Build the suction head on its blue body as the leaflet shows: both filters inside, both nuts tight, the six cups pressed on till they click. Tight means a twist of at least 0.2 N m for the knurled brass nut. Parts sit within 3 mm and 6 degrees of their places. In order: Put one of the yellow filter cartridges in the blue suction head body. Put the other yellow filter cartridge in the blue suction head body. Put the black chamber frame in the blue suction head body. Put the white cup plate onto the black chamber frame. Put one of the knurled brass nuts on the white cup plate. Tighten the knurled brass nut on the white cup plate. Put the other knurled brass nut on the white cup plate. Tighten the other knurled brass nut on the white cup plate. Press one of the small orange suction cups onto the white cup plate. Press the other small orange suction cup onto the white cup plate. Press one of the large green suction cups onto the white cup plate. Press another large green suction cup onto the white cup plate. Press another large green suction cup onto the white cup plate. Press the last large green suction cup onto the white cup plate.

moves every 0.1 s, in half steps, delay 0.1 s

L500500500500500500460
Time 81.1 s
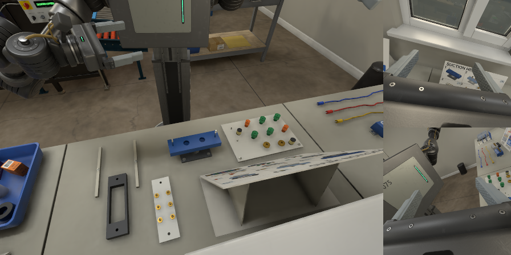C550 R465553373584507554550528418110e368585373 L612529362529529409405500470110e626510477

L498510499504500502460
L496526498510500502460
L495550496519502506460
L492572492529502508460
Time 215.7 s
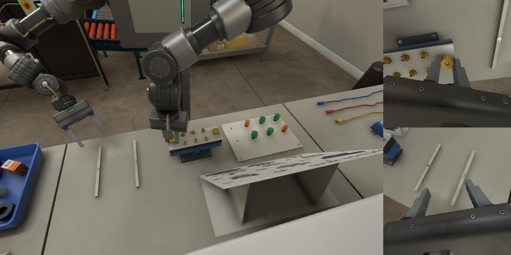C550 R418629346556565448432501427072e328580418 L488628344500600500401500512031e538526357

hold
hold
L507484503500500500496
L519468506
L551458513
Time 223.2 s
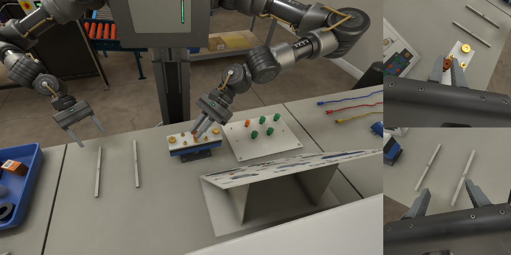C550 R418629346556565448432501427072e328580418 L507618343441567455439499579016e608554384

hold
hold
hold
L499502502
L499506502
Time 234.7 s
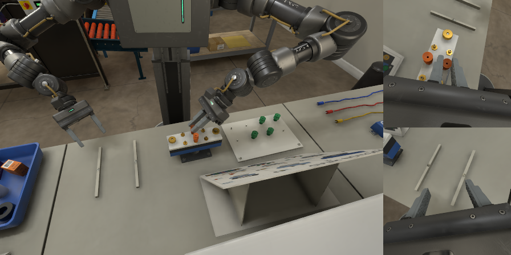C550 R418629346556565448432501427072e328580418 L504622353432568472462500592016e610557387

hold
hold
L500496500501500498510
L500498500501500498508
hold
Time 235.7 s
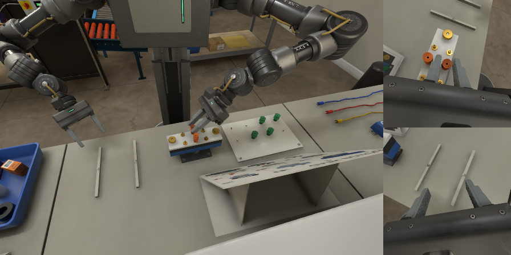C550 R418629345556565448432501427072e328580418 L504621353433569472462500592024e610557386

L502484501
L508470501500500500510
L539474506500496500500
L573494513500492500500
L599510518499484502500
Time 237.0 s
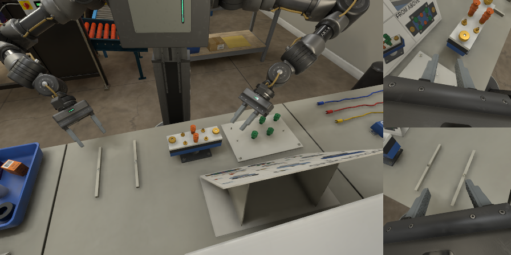C550 R418629346556565448432501427072e328580418 L545625359442568455438500579034e633553427

L590534514500488500500
L561532510
L533530505500498500500
L510520502
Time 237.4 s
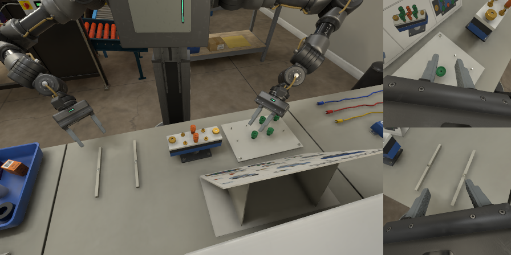C550 R418629346556565448432501427072e328580418 L565632362447567448430500571034e635551440

hold
hold
hold
hold
L498510499
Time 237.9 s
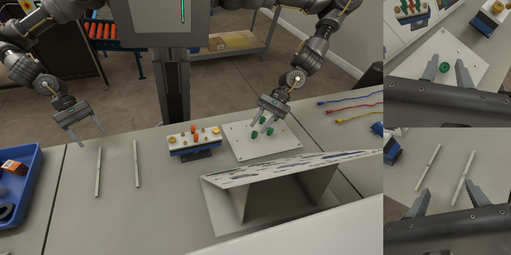C550 R418629346556565448432501427072e328580418 L567635362447567448429500571034e635552440

L498522499498500499500
L497532501
L500534500
L502530501
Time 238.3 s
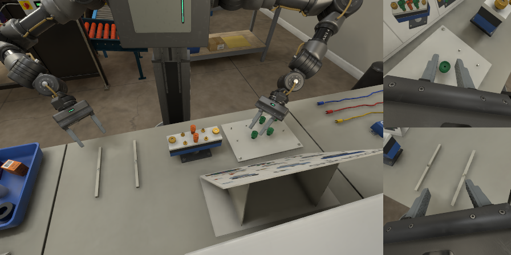C550 R418629346556565448432501427072e328580418 L566637362448567448430500571034e635553438

L500520500
L500510500
hold
hold
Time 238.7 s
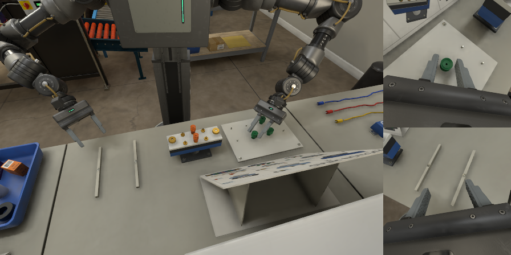C550 R418629346556565448432501427072e328580418 L566642362448567448429500571034e634555436

L500500500500500500466
hold
hold
hold
hold
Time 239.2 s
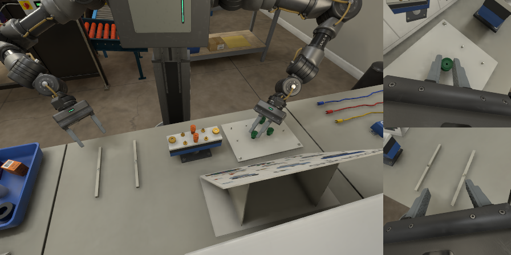C550 R418629346556565448432501427072e328580418 L566643362448567448429500571022e634555436

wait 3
L500482500
L496462500
L476442496500506500500
L448434493500514500500
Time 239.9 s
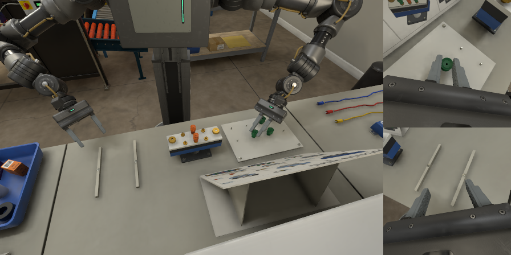C550 R418629345556565448432501427072e328580418 L566641362448567447429500571021e635554437

L427428489500524500500e497484466
L414426488500530500500
L409428485502532501500
L405430488502530501500
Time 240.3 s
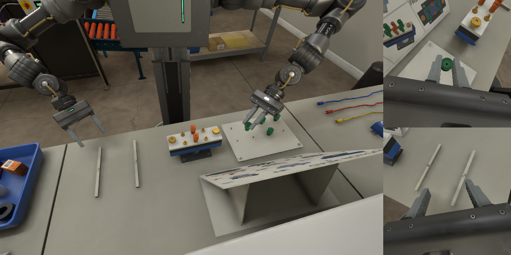C550 R418629346556565448432501427072e328580418 L554626361441567455439501580021e634551433

L403436487500530500500
L400442486500528500500
L396452484500522500500e458486398
L393462481500512500500e451484395
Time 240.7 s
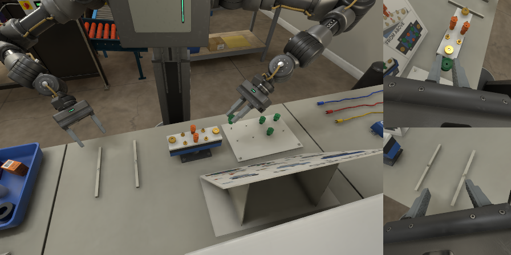C550 R418629346556565448432501427072e328580418 L535613358433567468457500590021e630550417

L391474480
L389486479
L389500479500500500500
L392514478
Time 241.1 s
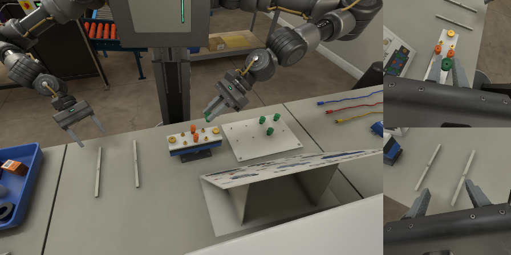C550 R418629346556565448432501427072e328580418 L514608354432567471461500592021e619548396

L410532482
L436546488
L467548495
L489538500e488524493
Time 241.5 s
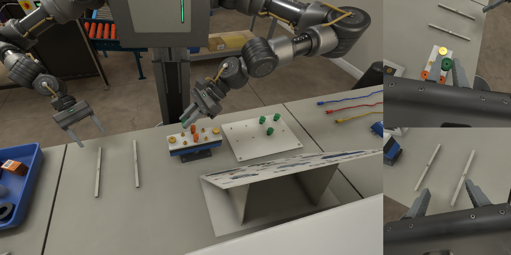C550 R418629345556565448432501427072e328580418 L496613350432568472462500592021e604553381

L502520501
hold
hold
hold
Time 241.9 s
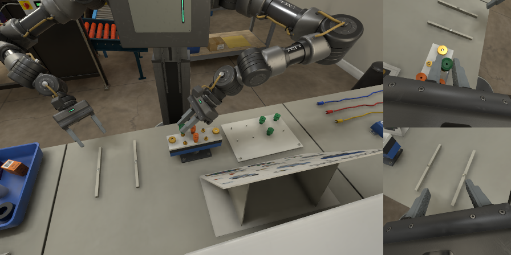C550 R418629346556565448432501427072e328580418 L495618350432567471461500592021e603556380

L500500500
hold
L500502500
L500506500
L500510500
